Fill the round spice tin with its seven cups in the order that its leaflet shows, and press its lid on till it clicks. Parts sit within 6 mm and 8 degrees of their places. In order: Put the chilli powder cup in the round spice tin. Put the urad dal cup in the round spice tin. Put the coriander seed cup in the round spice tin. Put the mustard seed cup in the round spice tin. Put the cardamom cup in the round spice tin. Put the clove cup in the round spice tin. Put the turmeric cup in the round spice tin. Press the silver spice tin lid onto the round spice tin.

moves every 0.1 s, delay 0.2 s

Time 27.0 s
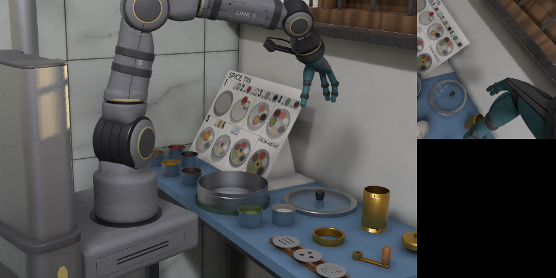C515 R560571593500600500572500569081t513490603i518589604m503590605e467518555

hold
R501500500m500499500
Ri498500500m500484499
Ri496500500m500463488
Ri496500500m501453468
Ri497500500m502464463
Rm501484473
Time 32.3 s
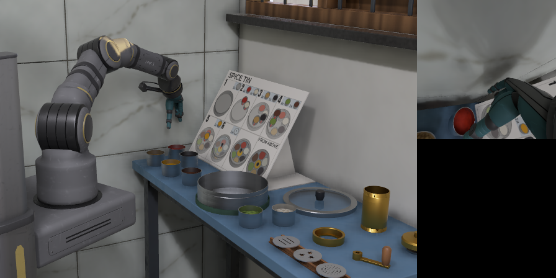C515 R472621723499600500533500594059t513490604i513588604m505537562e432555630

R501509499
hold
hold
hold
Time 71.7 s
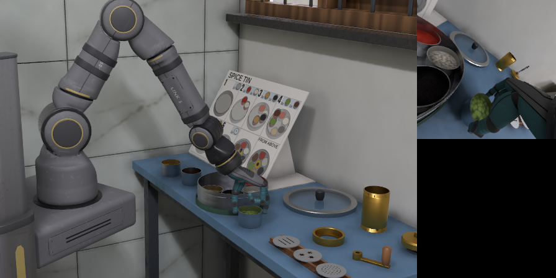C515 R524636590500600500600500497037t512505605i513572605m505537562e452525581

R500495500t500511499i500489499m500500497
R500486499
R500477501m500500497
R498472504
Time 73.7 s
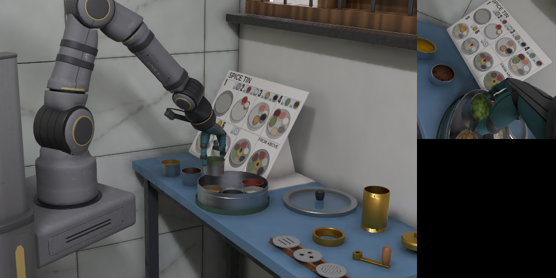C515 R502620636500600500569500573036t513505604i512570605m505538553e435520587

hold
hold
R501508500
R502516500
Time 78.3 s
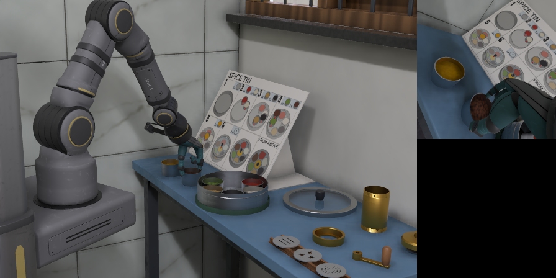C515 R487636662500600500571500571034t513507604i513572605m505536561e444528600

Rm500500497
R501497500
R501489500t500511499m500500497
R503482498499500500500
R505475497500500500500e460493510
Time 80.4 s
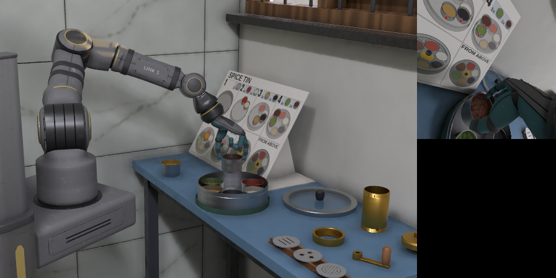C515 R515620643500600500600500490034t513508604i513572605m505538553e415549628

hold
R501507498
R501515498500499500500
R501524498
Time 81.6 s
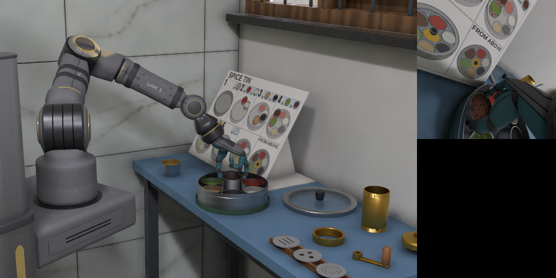C515 R515634642500600500600500491034t513508604i513572605m505538553e419553630

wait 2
Rt501506500i500495500
Rt500501500i500501500
R500499500t500499500
R501497499t500498500i500501500
R501489499t500498500i500502500
R498480502t500497500i500503500
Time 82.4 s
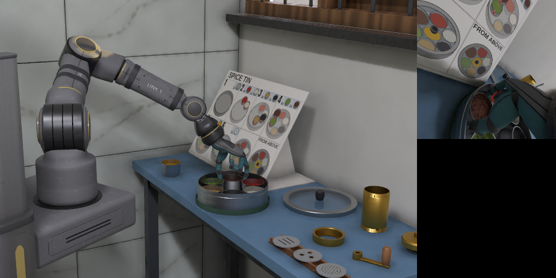C515 R515634643500600500600500491036t512507604i513573605m505538553e419553631

R484472514t500492500i500508500m500499503
R468470529t500489500i500510500m500500505
R451476544500499500500m500500505
R441484553m500500505e447518496
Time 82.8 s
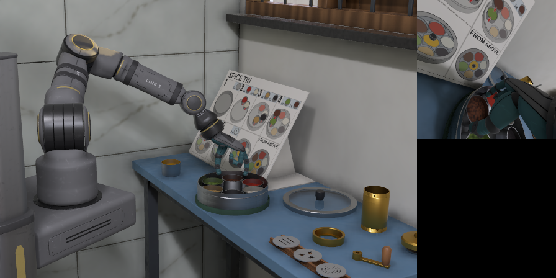C515 R514629643500600500600500491042t512503604i513577605m505537554e417552630

R435493558500498500500m500500504e449524495
R434499559500498500500m500500503e455527495
R436505557m500500502
R441510552
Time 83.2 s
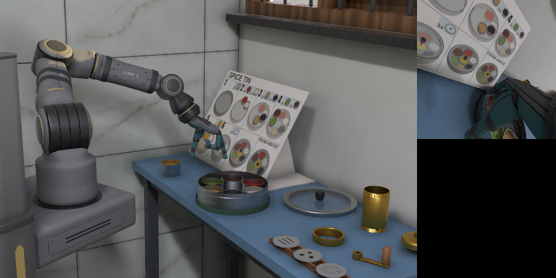C515 R497623659500600500600500492054t512494604i513585605m505537560e401556628

R453517542500499501500
R466521530
R481519517
R491513508
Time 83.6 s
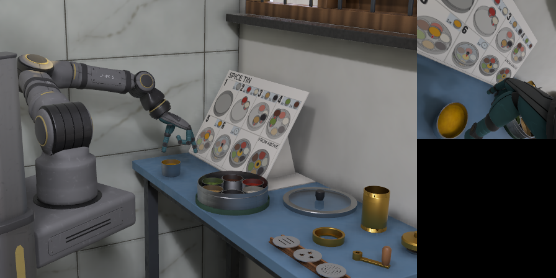C515 R477625677500600500600500494054t512494604i513585605m505537562e390564627

hold
hold
R501500500
hold
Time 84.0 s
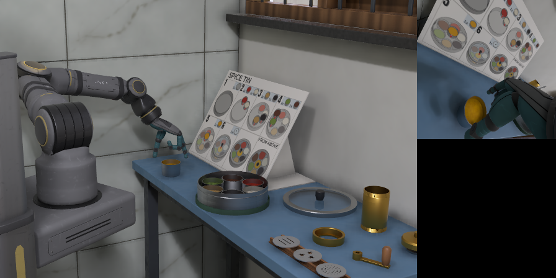C515 R472630681500600500600500494054t512494604i513585605m505537562e389568627

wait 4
R502499499
hold
hold
hold
R501506499t501503500i500497500
R501512499500500499500t501509500i500491500
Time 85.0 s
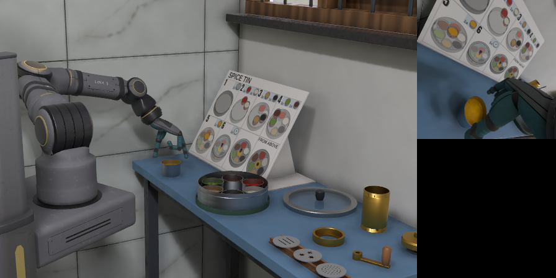C515 R472630681500600500600500494054t512494604i513585605m505537562e389568627

R501515499t500512500i500488500
R501514499t500511500i500488500
R501510500t500502500i500497500
Rt500506500i500494500m500500499
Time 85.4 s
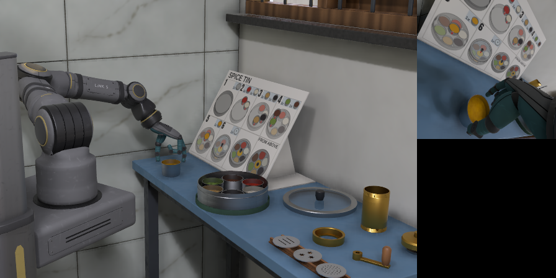C515 R472634681501600500600499494037t513505605i513573605m505537562e389570628

R501502500t500511500i501490500m500500497
Rt500512500i501489500
Rt500512499i500489499m500500497
Ri500489499m500500497
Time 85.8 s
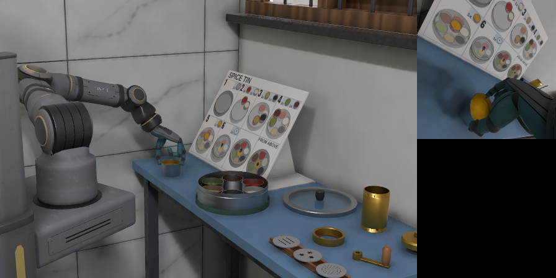C515 R472636681501600500600499494035t513506605i513571605m505537560e389570628

R501495499
R502487498m500500497
R507472492e498489496
R515457483
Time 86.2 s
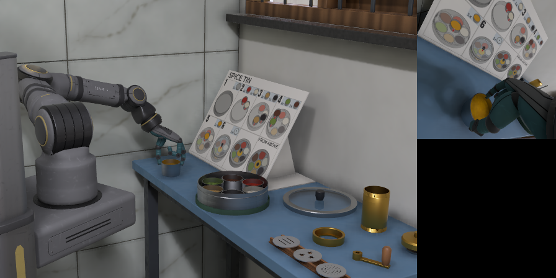C515 R472635681501600500600499494035t513507604i512571605m505537557e389570628

R526452468m500500498
R539457453
R548470441
R554482434m500501499
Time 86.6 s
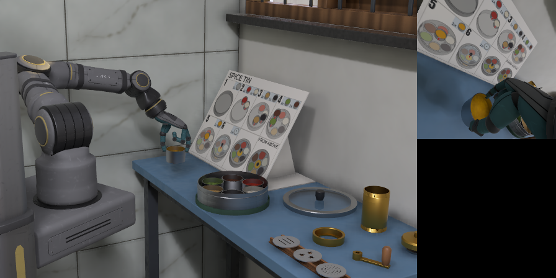C515 R477622675501600500600499494035t513507604i512571605m505537554e389564626

R555491431e530467496
R556497430e537468497
R554500431500500501500e543468495
R552501435
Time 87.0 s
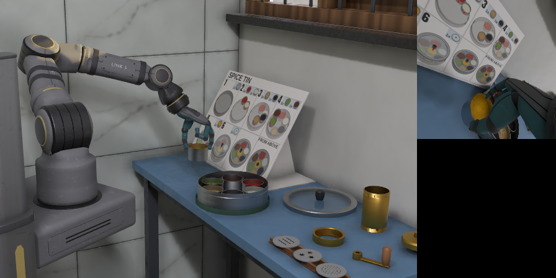C515 R494616654500600500600500494035t513507604i512571605m505538553e396552624

R545503443
R535508455
R524509469
R514509483
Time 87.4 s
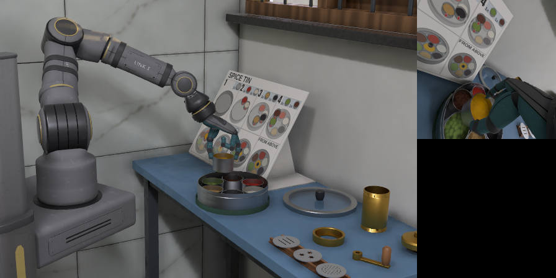C515 R512617632499600501600501495035t513507604i512571605m505538553e414540621

R506506493
hold
hold
R501500500
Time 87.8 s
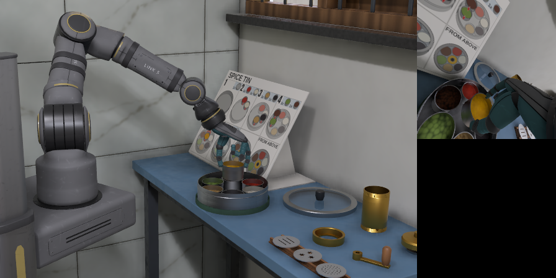C515 R515620628499600500600501495035t513507604i512571605m505538553e419538620

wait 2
R500507500500499499500
R500516500500498498500
R500525500
R501528499
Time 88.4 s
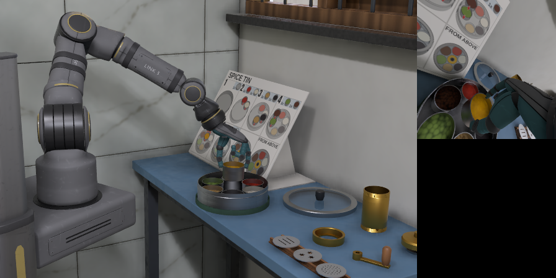C515 R515620628500600500600500495035t513507604i512571605m505538553e419538620

R500526499
R500522499
R500517500
R501514500
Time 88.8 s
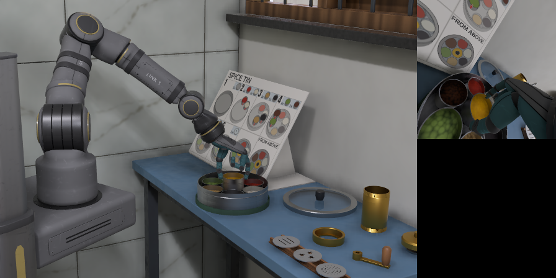C515 R515629628501600500600499496035t513507604i512571605m505538553e424538620

R501509500
hold
hold
hold
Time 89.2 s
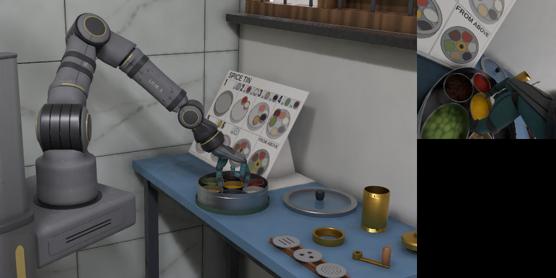C515 R515634628501600500600499496035t513507604i512571605m505538553e427539621

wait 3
R500501500
hold
hold
R500500500t500508500i501492500
Rt500503500i500497500
R500499500t500499500i500501500
R500497500t500498500i500501500
R500491500t500498500i500501500
R500484500t500497500i500502500
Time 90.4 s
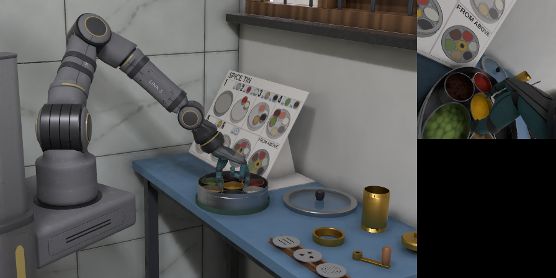C515 R515634628501600500600499496037t513506604i512573605m505538553e427539621

R500475500t500494500i500506500m500500501
R501470500t500490500i500510500m500499504
R501474500t500491500i500509500m500498506
R501482500m500499506
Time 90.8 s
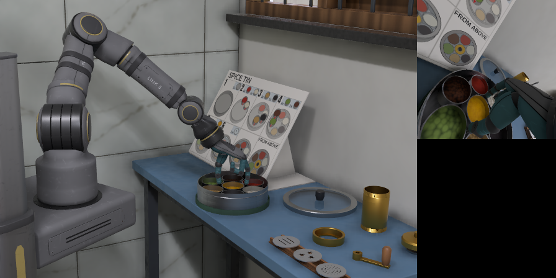C515 R515630628501600500600499496041t512503604i512575605m505538553e424538620

Rm500500505
R501496500
Rm500500502
hold
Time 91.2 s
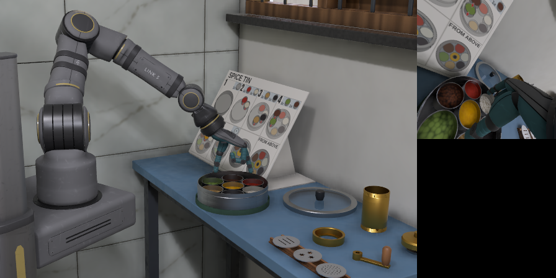C515 R515623628501600500600499496054t512494604i512585605m505536561e420537619

Rm500500501
hold
Ri501500500m500500501
Rt500499500i503501500m499501510
Rt500498499i505503499m499512529
Rt500497499i506504499m499537540
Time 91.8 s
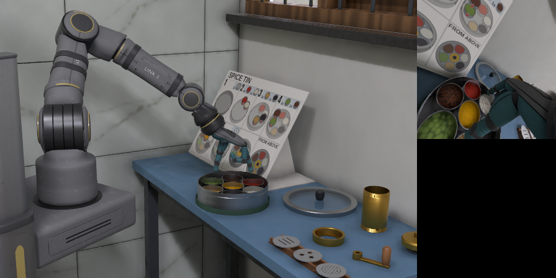C515 R515623628501600500600499496054t512494604i513584605m505536563e420537619

Rt500497499i505504499m501549531
Rm501537513
Rm501522502
Rm501510500
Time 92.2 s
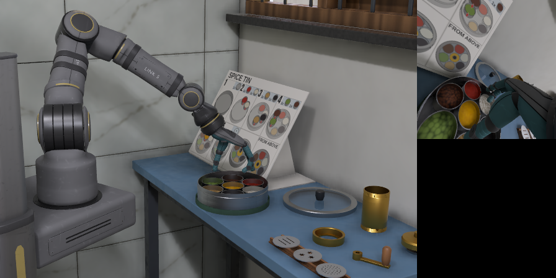C515 R515623628501600500600499496079t512491603i519589604m505575606e420537619

hold
hold
hold
R505494499t500509501i500492501m500495499
R514487499t500515501i500487501m500489499
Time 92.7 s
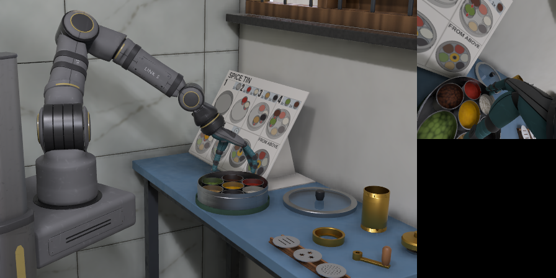C515 R515623628501600500600499496081t512490603i520589604m506590606e420537619

R534483498500499500500t500515501i500486501m500489500
R555484497500497500500t500511500i500488500m500488500e543506501
R573488495500494501500t500505500i500496500m500489500e562512499
R583493495500492501500t500504500i500496500m500495500
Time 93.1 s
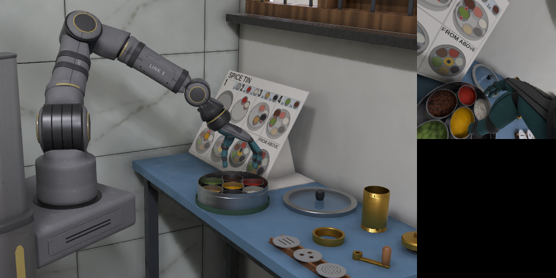C515 R524618627501600500600499497057t512506605i520574606m506577605e427538620

R587500494500491500500t500502500i500500499m499500500
R587507495500490500500t501506500i500498500m499500500
R580518495501492500500t500501500m500498500
R569529495501494500500t500503500i500498500
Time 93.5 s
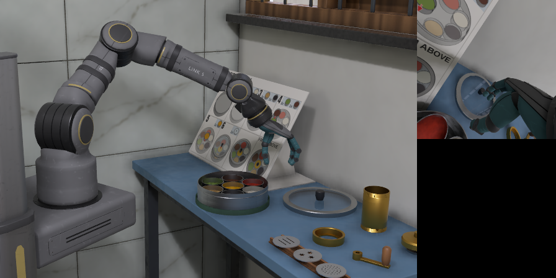C515 R551618626500600499600500506049t513510605i520571605m505573605e451546618

R549536496t500498500i500499500
R530536498m500499500
R514528500
R506518500
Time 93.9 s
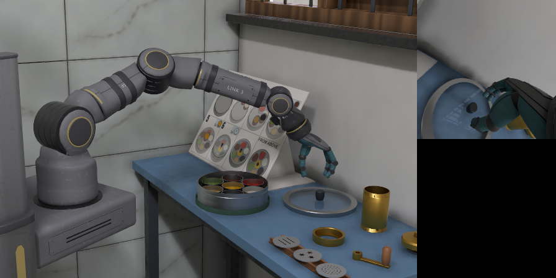C515 R568626625499600499599501511046t513511605i520569605m505570605e466558613

hold
R501503500
hold
hold
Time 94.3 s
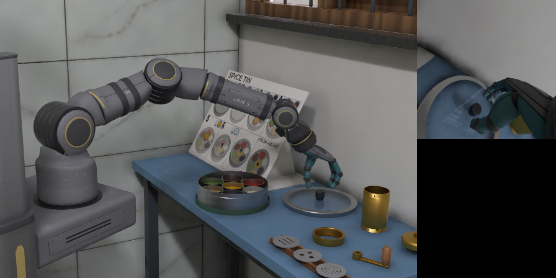C515 R571632625500600500599500511047t513510605i520569605m505570605e470564611

hold
hold
hold
R499499500
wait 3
R500506500t500503500i500497500m500497500
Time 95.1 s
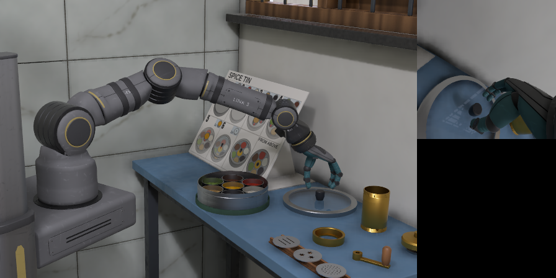C515 R571632625500600500599500512047t513510605i520569605m505570605e470564612

R501513500t500508500i500492500m500492500
R501517500t500512500i500488500m500488500
R501516500500500499500t500511500i500488500m500488500
R500511500t500511500i500489500m500489500
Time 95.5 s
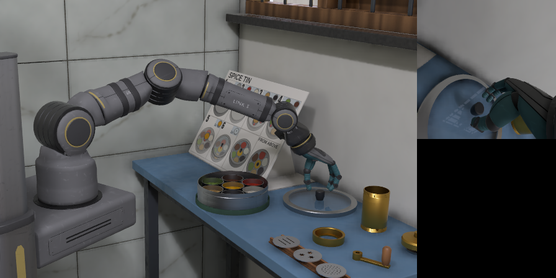C515 R571635625500600500599500512034t513516605i520562605m505563605e471565611

R500506500t500503500i500495500m500495500
Rt500501500i500499500m500499500
Rt501508497i499496498m500496498
Rt502517494i499491497m500492496
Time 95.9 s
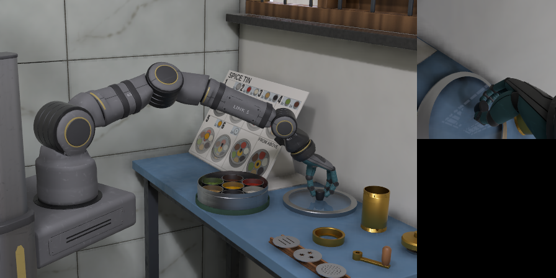C515 R571638625501600500599499512020t513522605i520555606m505555606e471566612

Rt502523491i498488496m499488495
hold
Ri498488496
R500495500
R500488500t501518494i499490497m501490497
R498472499t501515495i499492497m501492497
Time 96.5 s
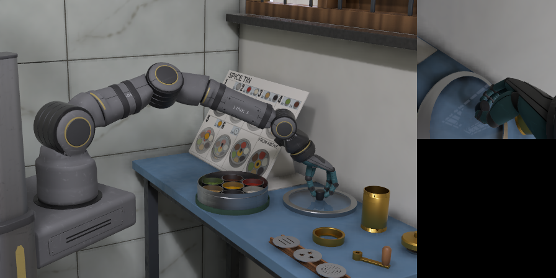C515 R571638625501600500599499512016t513525604i520553605m504554605e471567612

R495453499i499492498e489477503
R482445495e477463506
R462451488t501517494i498491497m499490496
R441466485t502520493i498489496m499489495
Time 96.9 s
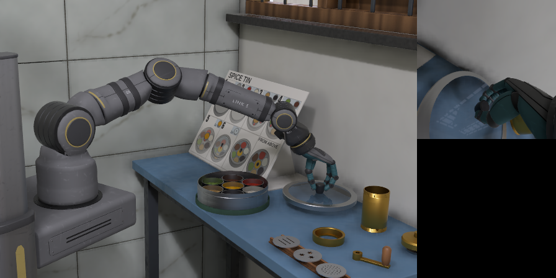C515 R570631625501600500599499512016t513524604i521553605m506554605e469563612

R425482484t502522492i497488496m499488495
R417494491
R415500500
R418503510
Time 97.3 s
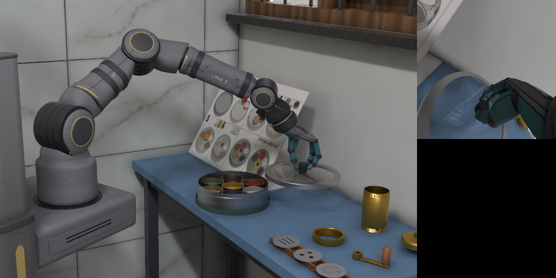C515 R555618621502600500599498511016t513525604i521553605m505554605e455545613

R425504517e441480500
R437506520499500502500
R451509518
R467510513
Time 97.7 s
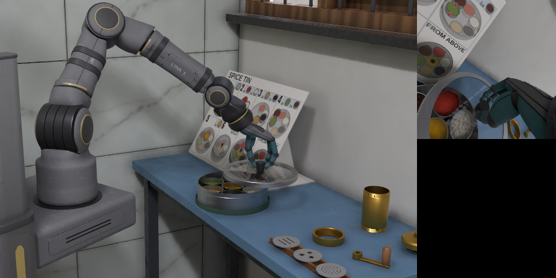C515 R529618623501600501599499512016t513525604i520553605m505554605e435531611

R482509507500500501500
R492506503
hold
hold
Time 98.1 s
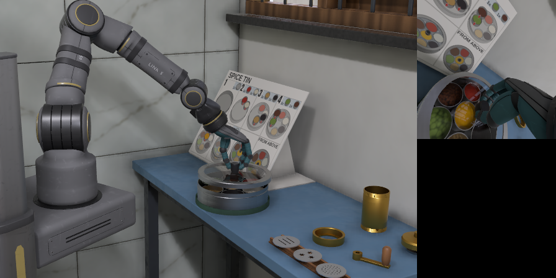C515 R515621628500600500599500511016t513525604i519553605m505554605e425531612

hold
hold
R500504500500499499500
R499508501501499498500
R499509501
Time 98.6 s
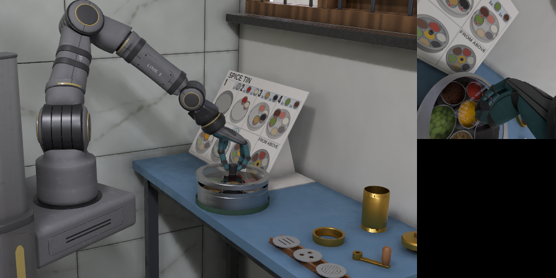C515 R515622628500600500599500512016t513525604i520553605m505554605e425531612

R499508501
R500508500500500499500
R500508500
R501508499
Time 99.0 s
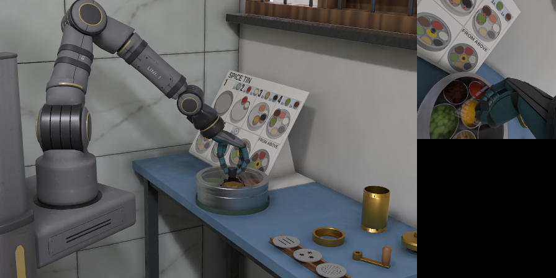C515 R514625628502600501599498512016t513525604i519553605m505554605e427530611

R500507500
R500507500
R500508500
hold
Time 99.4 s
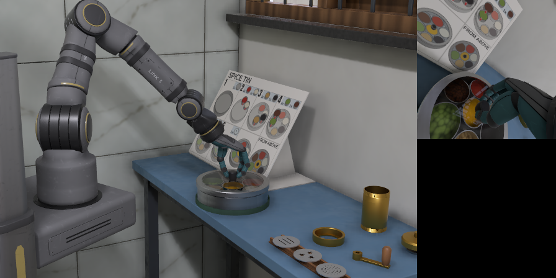C515 R515626628503600501599497512016t513525604i520553605m505554605e429530610

hold
hold
R499506501
hold
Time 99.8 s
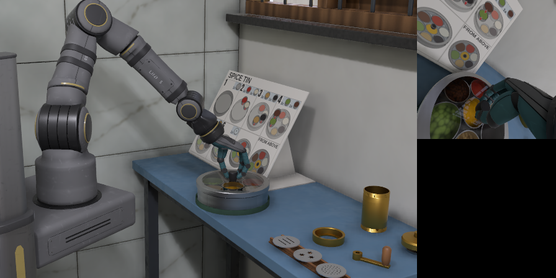C515 R515627628503600501599497512016t513525604i519553605m505554605e430530610

hold
R499503500
R499500500
R499498501t501521492
R499498500
R499498500
hold
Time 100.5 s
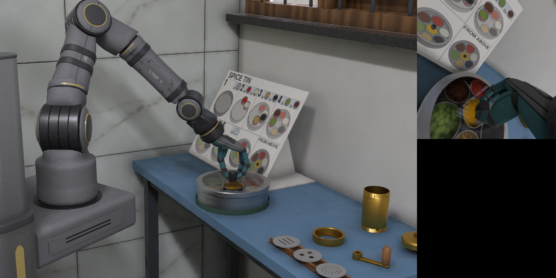C515 R515627628503600501599497512016t513525604i520553605m505554605e429530610

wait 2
R499500500t500511497i499494498m500494498
Rt500501500i500499500m500499500
Rt500499500i500501500m500501500
R500498500t500498500i500501500m500501500
R500494500t500498500i500502500m500502500
R500487500t500497500i500502500m500502500
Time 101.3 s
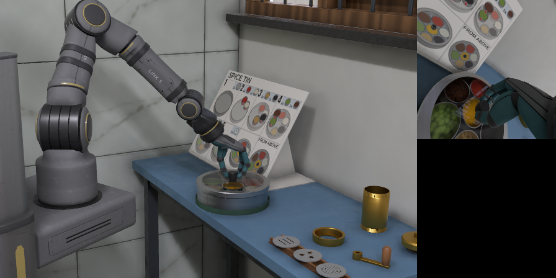C515 R514626628503600501599497512019t512523604i520555606m504556606e428530610

R500473500t500492500i500509499m500508499
R499459500t500487500i500513499m501513499
R497445497t500483500i500517499m501516499e463499499
R493438495i500512500e461499495
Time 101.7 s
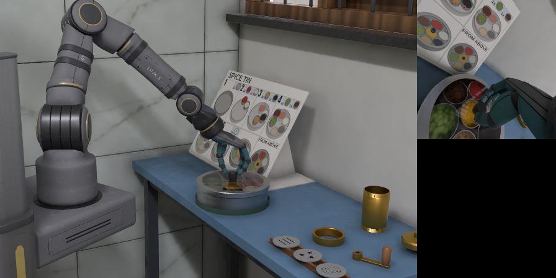C515 R514621628502600501599498512030t512518604i520561605m504561606e423530611

R490442493
R490453493
R492469494
R496483496
